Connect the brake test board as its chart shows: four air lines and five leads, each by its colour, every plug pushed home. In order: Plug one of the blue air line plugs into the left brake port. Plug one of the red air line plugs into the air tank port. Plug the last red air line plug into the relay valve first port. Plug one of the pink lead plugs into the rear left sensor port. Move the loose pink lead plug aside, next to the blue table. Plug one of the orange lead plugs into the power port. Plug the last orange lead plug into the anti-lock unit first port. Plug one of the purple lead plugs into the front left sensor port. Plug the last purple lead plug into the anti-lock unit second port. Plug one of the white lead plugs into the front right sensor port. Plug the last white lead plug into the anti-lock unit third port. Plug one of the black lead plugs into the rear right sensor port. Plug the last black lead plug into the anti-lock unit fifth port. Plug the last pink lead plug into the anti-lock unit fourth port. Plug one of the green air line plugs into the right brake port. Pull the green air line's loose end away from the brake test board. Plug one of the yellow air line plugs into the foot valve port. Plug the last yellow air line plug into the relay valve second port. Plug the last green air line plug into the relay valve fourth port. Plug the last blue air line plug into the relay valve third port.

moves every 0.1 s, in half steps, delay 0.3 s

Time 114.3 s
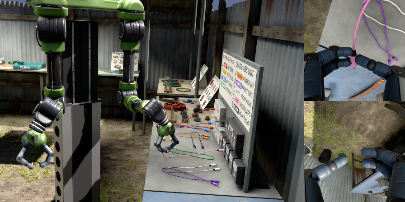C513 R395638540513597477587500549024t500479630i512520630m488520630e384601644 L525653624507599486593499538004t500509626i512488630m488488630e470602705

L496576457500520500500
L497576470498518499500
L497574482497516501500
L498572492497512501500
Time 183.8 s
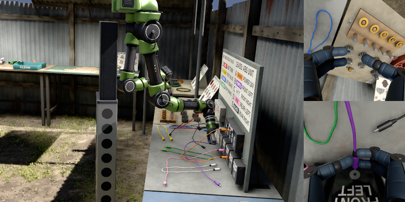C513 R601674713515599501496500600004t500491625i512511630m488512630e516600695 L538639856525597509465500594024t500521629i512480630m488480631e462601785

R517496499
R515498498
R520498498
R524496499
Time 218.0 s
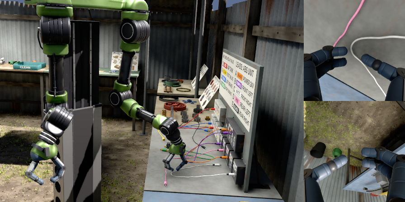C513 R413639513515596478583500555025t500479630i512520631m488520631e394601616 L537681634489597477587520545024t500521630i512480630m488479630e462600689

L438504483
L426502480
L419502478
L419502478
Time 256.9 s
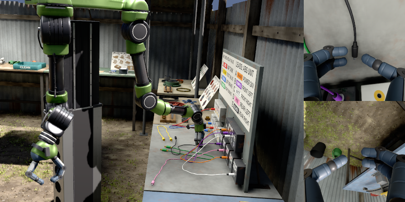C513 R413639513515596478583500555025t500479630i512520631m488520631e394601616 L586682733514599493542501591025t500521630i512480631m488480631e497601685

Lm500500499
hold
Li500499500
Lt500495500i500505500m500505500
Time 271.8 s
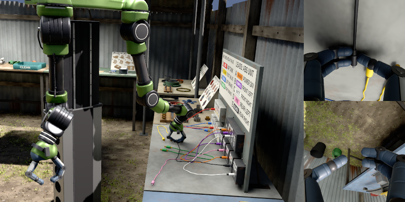C513 R413639513515596478583500555025t500479630i512520631m488520631e394601616 L550686750510598516401510500008t500513629i512488631m488488631e499599692

L498456496511500486500t500484488i500514492m500515491
L494418487519506477500t500485490
L494384472522516472500t500486491
L494364456524524473500
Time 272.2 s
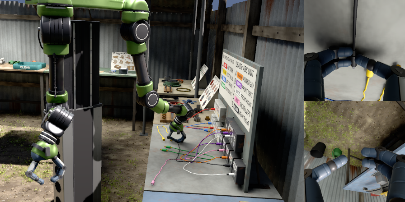C513 R414639513514596478583500555025t500479630i512520631m488520631e394601616 L550686750512598517401512500004t500509625i512489630m488488630e498599691

L496354446525530475500
L500358432523536479500
L507366417518540483500
L517386400515548488500
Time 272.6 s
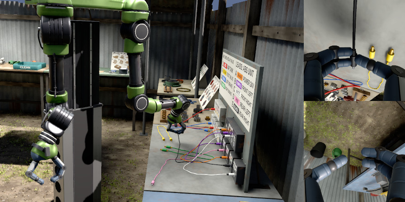C513 R413639513514596478583500555025t500479630i512520631m488520631e394601616 L550667746528592527404526512004t500509626i512489630m488488630e484602680

L529410381510556495500
L537438368509562501500
L544460358506566506500
L548480354505568510500
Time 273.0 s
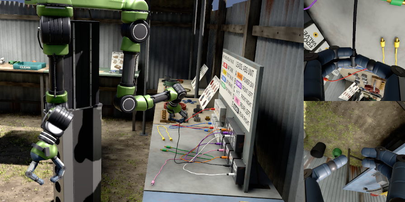C513 R413639513514596478583500555025t500479630i512520631m488520631e394601616 L552645731544586528413532537004t500509626i512489630m488488630e469602670

L551494353505570515500
L554502352505570515500
L556506353505568515500
L555506351507566516500
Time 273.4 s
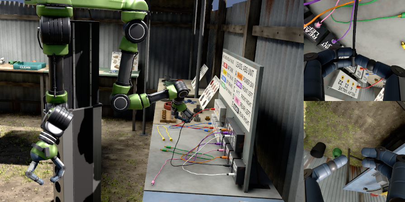C513 R413639513515596478583500555025t500479630i512520631m488520631e394601616 L560638707548587514432527569004t500509626i512489630m488488630e462601672

L555504351507564516500
L555504351508560514500
L556504349509558515500
L556502349509554515500
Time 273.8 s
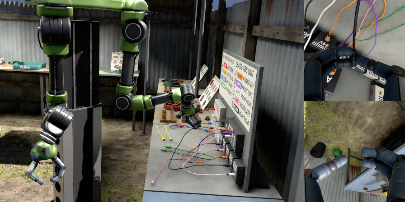C513 R413639513515596478583500555025t500479630i512520631m488520631e394601616 L569639681542591500462518591004t500509626i512489630m488488630e467602677

L558500350511552516500
L562500355513546517500
L570500364515540521500
L572502392513528520500
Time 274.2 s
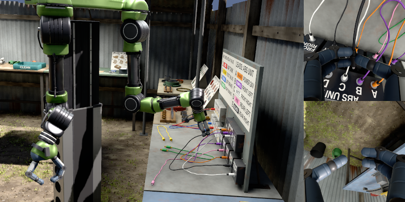C513 R413639513515596478583500555025t500479630i512520631m488520631e394601616 L578640655532594493492510599004t500509626i512489630m488488630e481603675

L572502429512514519500
L555502464508504514500
L533500488
hold
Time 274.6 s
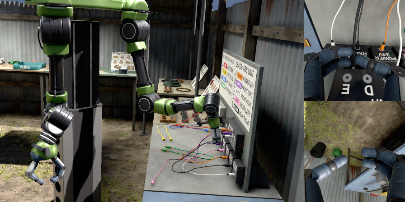C513 R414639513515596478583500555025t500479630i512520631m488520631e394601616 L590641634519598496513502599004t500509626i512489630m488488630e501599663

hold
hold
hold
hold
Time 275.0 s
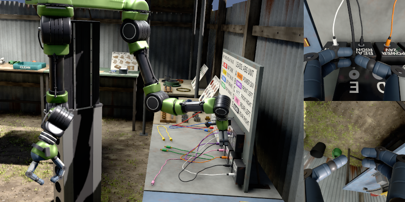C513 R414639513515596478583500555025t500479630i512520631m488520631e394601616 L596641631514599498514500599004t500509626i512489630m488488630e511595657

hold
hold
hold
hold
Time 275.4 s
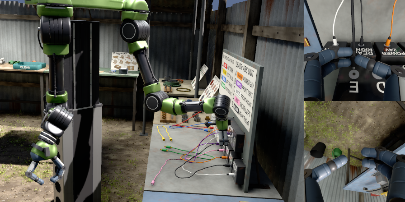C513 R413639513515596478583500555025t500479630i512520631m488520631e394601616 L596641631515599498514500599004t500509626i512489630m488488630e511595657

hold
hold
hold
hold
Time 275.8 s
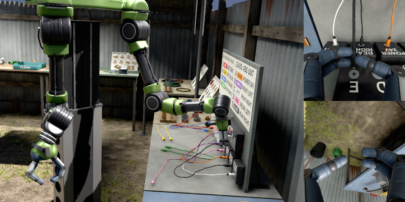C513 R413639513515596478583500555025t500479630i512520631m488520631e394601616 L596641631515599498514500599004t500509626i512489630m488488630e511595657

hold
hold
hold
hold
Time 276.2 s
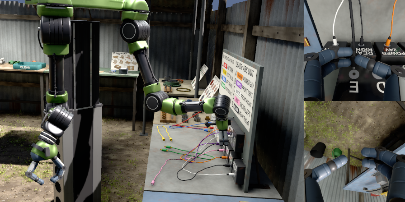C513 R413639513515596478583500555025t500479630i512520631m488520631e394601616 L596641631515599498514500599004t500509626i512489630m488488630e511595657

hold
hold
hold
hold
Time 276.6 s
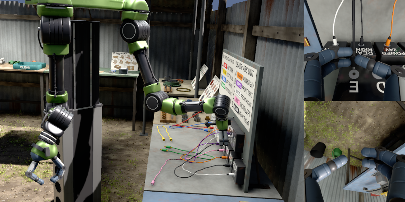C513 R413639513515596478583500555025t500479630i512520631m488520631e394601616 L596641631515599498514500599004t500509626i512489630m488488630e511595657

hold
hold
hold
hold
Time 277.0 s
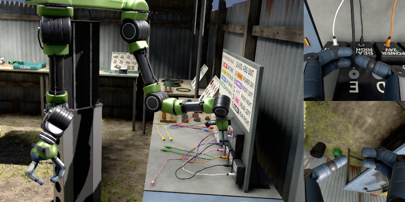C513 R413639513515596478583500555025t500479630i512520631m488520631e394601616 L596641631515599498514500599004t500509626i512489630m488488630e511595657

hold
hold
hold
L506496501499498502500
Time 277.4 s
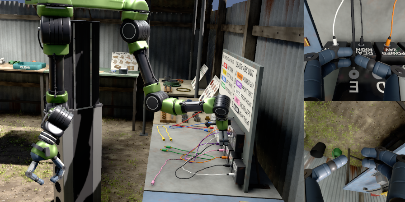C513 R413639513515596478583500555025t500479630i512520631m488520631e394601616 L596641631515599498514500599004t500509626i512489630m488488630e511595657

L515496502501496503500
L521496501
L521498501
L519498500
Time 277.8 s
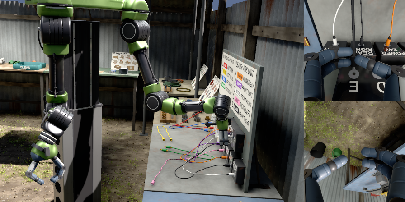C513 R413639513515596478583500555025t500479630i512520631m488520631e394601616 L596641631514599498513500599004t500509626i512489630m488488630e511595657

L519498500
L516498501
L516496501
L519496500
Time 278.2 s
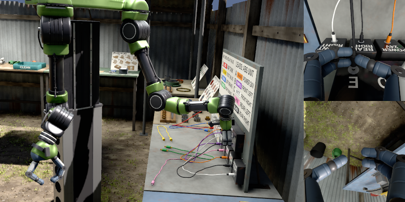C513 R414639513515596478583500555025t500479630i512520631m488520631e394601616 L600641631513599499512499599004t500509626i512489630m488488630e515593656

L523496500
L524496499
L526494500
L523494500
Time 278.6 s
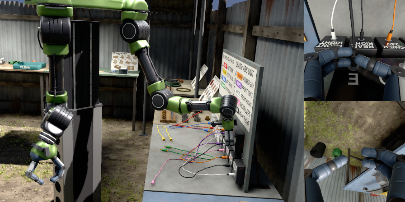C513 R413639513515596478583500555025t500479630i512520631m488520631e394601616 L602641630513599499512499599004t500509626i512489630m488488631e517592655

hold
L517496499
L516500501
L510500499
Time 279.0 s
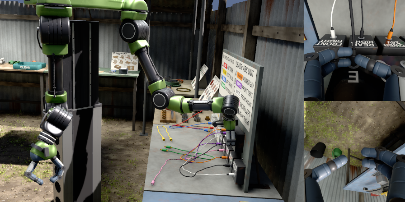C513 R413639513515596478583500555025t500479630i512520631m488520631e394601616 L604641630513599499512499599004t500509626i512488630m488488631e519591654

L504498500498500499500
L497498501
L494498501
L494498501
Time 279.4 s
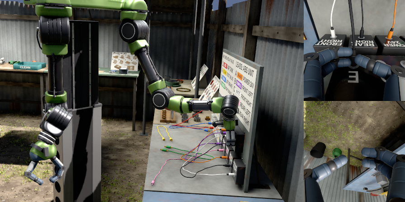C513 R413639513515596478583500555025t500479630i512520631m488520631e394601616 L604641630513599499512499599004t500509626i512489630m488488631e519591654

hold
hold
Lt500489493i500512493m500513492
Lt500491495i500510494m500511494
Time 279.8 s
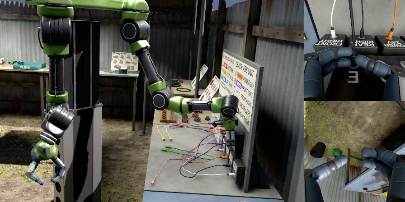C513 R414639513514596478583500555025t500479630i512520631m488520631e394601616 L604641630513599499512500599004t500509626i512489630m488488631e518591655

Lt500492496i500508495m500509494
Lt500500499i500502498m500503497
Lt500509502i500494499m500495499
Lt500511503i500492500m500492500
Lt500512504i500491501m500492501
Lt500506502i500495501
Lt500502501m500498500
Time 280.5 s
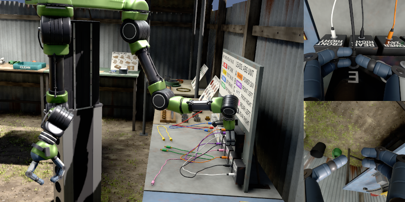C513 R413639513515596478583500555025t500479630i512520631m488520631e394601616 L604641630513599499512500599007t500512626i512487630m488487630e518592655

hold
L487490502
L467476501
L437470499500512500500
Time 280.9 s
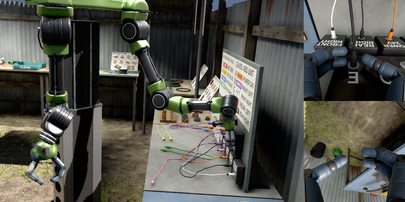C513 R413639513515596478583500555025t500479630i512520631m488520631e394601616 L603641630513599499512500599025t500522630i512480631m488480631e518592655

L405476493500530500500
L385496485500550500500
L371522477500562500500
L365542471500570500500
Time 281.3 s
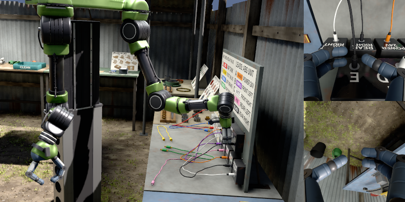C513 R414639513514596478583500555025t500479630i512520631m488520631e394601616 L597637630513599498516500599025t500521630i512480631m488480630e514593656

L364552470500572500500
L365556468498572499500
L366556469498572499500
L366556469498572499500
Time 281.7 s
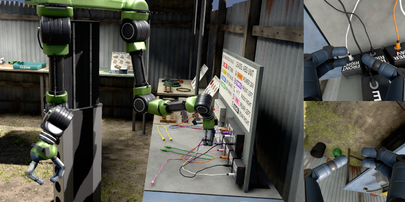C513 R413639513515596478583500555025t500479630i512520631m488520631e394601616 L576641626512599494550500587025t500521630i512480631m488480630e495601664

L366554469498572499500
L365556468497572501500
L365556468497574501500
L366556469497574501500
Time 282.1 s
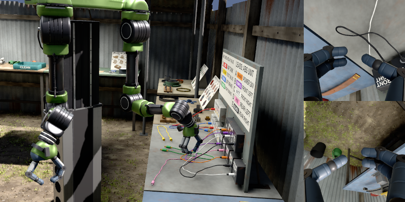C513 R413639513515596478583500555025t500479630i512520631m488520631e394601616 L553651620509599489581499558025t500521630i512480631m488480630e477603678

L366556469497572501500
L372560470497570501500
L383564472498566503500
L409568476498556503500
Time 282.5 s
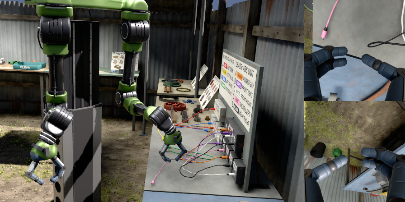C513 R413639513515596478583500555025t500479630i512520631m488520631e394601616 L530660615504599486598499518025t500521630i512480631m488480630e469601693

L441566485498538503500
L472554492499520502500
L489532498
hold
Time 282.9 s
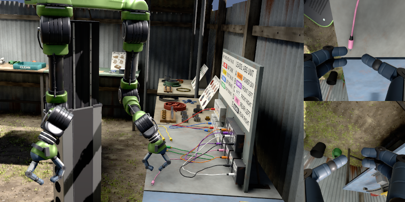C513 R413639513515596478583500555025t500479630i512520631m488520631e394601616 L511671610498599485598499481025t500521630i512480631m488480630e471599702

hold
hold
L504520500498502499500
L509538501
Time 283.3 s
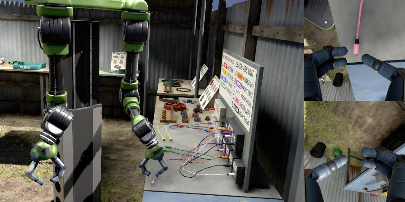C513 R413639513515596478583500555025t500479630i512520631m488520631e394601616 L509677609496599485597500476025t500521630i512480631m488480630e472599702

L509554501
L506552501
L502538501499500502500
hold
hold
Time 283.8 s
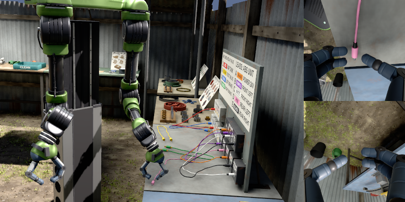C513 R413639513515596478583500555025t500479630i512520631m488520631e394601616 L510682609497599485597499475025t500521630i512480631m488480630e472599701

hold
Lt500496500i500504500m500504500
Lt500495500m500505500
Li500504500
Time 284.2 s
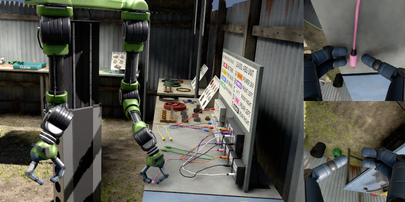C513 R413639513515596478583500555025t500479630i512520631m488520631e394601616 L510687609496599484597500475024t500521629i512480630m488480630e472600699

Lt500496500i500504500m500505500
Lt500496501i500504501m500505500
Lt500496501i500504501m500505500
Lt500496501i500504501m500505500
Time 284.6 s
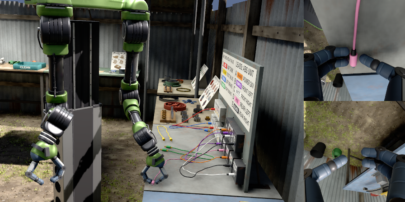C513 R413639513515596478583500555025t500479630i512520631m488520631e394601616 L510687609496599484597500475016t500517629i512483630m488484630e472600699

Lt500501500i500505500m500499500
Lt500497498i500502499m500503498
Lt500489493i500507496m500509495
Lt500482488i500511493m500514492
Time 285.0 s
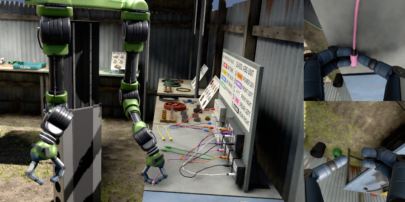C513 R413639513515596478583500555025t500479630i512520631m488520631e394601616 L510686609496599484597500475009t500513630i512487631m488488631e472600699

Lt500482486i500513492m500515491
L501496503t500483487
L500472504t500484489
L501444506498496499500t500486491i500513493m500514492
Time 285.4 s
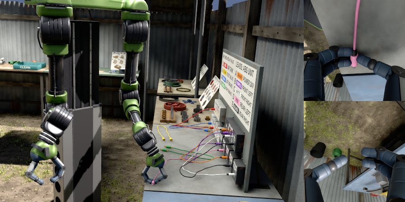C513 R413639513515596478583500555025t500479630i512520631m488520631e394601616 L510687609496599484597500475006t500511628i512489630m488489630e472600699

L503412514498484499500t500487493i500512494m500513493
L505392526500472500500
L506378536500462500500t500487492i500513493m500514492
L508372545502456501500t500485489i500515491m500516490
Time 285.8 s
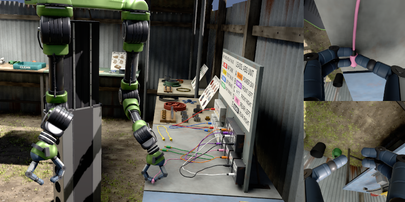C513 R413639513515596478583500555025t500479630i512520631m488520631e394601616 L510683610496599484597500475004t500510626i512489630m488488630e471599700

L509368550500452500500
L511364554502448501500
L515362559502446501500t500485490
L523362561502446501500
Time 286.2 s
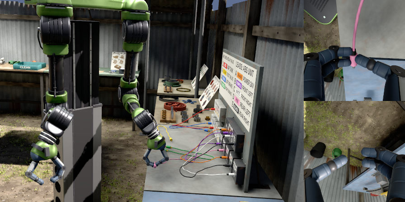C513 R413639513515596478583500555025t500479630i512520631m488520631e394601616 L512664615499599483600500494004t500510626i512488631m488488631e470597707

L541368563501446498500
L560378563501446498500
L588402559502444501500
L613430553502444501500
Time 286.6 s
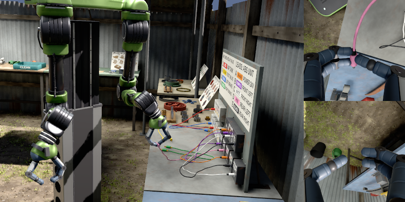C513 R413639513515596478583500555025t500479630i512520631m488520631e394601616 L514640624504599484597500525004t500509626i512488631m488488631e468596710

L634468543502444501500
L646498534503446499500
L652522528503446499500
L651534526503446499500
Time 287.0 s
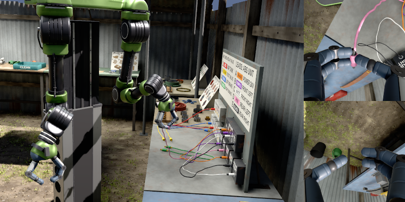C513 R413639513515596478583500555025t500479630i512520631m488520631e394601616 L527622634508599486584501554004t500509626i512488631m488488631e463598699

L648544526501444498500
L647550525501444498500
L641558524501446498500
L634560522501448498500
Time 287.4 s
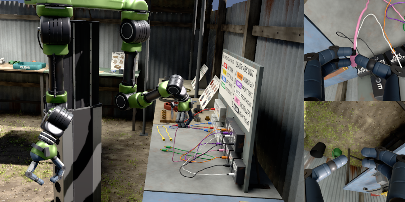C513 R413639513515596478583500555025t500479630i512520631m488520631e394601616 L552624639512599490563501578004t500509626i512488631m488488631e473602681

L623556518501452498500
L614546514501458498500
L596532508501470498500
L577520505
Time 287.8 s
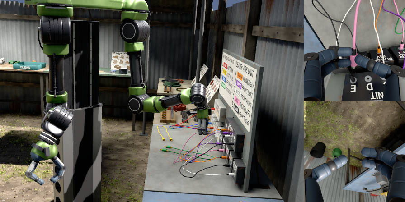C513 R413639513515596478583500555025t500479630i512520631m488520631e394601616 L576633642514599494535501594004t500509626i512488631m488488631e490602670

L546510502500492500500
L521502501
hold
L500496500499500497500
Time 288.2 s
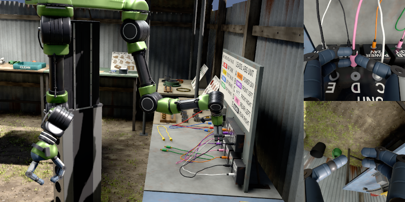C513 R414639513515596478583500555025t500479630i512520631m488520631e394601616 L594640644515599497516500599004t500509626i512488631m488488631e505598664

hold
hold
L506500501502500501500
L513500501
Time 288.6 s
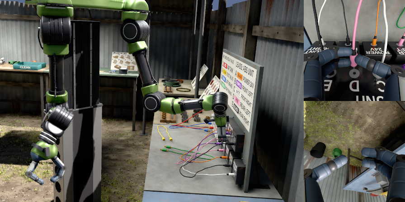C513 R413639513515596478583500555025t500479630i512520631m488520631e394601616 L597641644515599498514500599004t500509626i512488631m488488631e508597663

L520498503
L520498503
L518498502500498500500
L519496500
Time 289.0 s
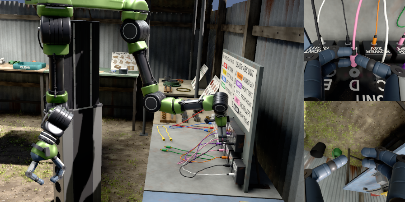C513 R413639513515596478583500555025t500479630i512520631m488520631e394601616 L598641644515599498515500599004t500509626i512488631m488488631e509597663

L516496501
L516496501
L519496500
L522496499
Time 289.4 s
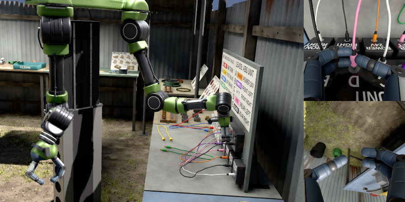C513 R414639513515596478583500555025t500479630i512520631m488520631e394601616 L601641644515599498514500599004t500509626i512488631m488488631e512596662

L524496499
L524496499
L524494499
L517494499
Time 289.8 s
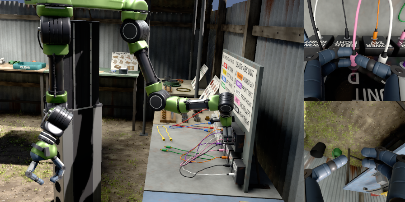C513 R413639513515596478583500555025t500479630i512520631m488520631e394601616 L604641644514599498514500599004t500509626i512488631m488488631e514594661

L516496501
L514500500
L510500499
L503498499
L497498501
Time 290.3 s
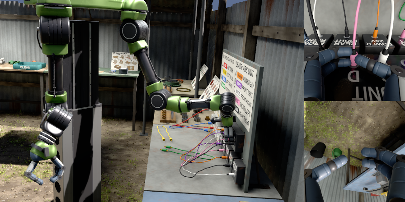C513 R413639513515596478583500555025t500479630i512520631m488520631e394601616 L605641644514599499514499599004t500509626i512488631m488488631e516594660

L493498500
hold
hold
hold
